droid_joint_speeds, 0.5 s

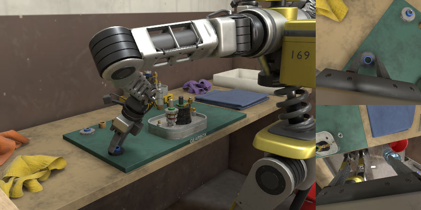R joints 123 72 -87 129 -59 110 -117, 280 -270 1139, 0 0 -100, 0 -100 0, 110. L joints 84 80 -121 130 -150 61 95, 367 353 844, 46 19 -87, 39 -92 0, 40. Torso joints 426. Base. Camera -356 856 1228, 69 -66 -28, -70 -72 -3

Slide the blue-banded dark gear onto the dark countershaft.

[0.00, 0.00, 0.00, 0.00, 0.00, 0.00, 0.00, 0.00, 0.00, 0.00, 0.00, 0.00, 0.00, 0.00, 0.00, 1.00, 0.000, 0.000, 0.000, 0.000]
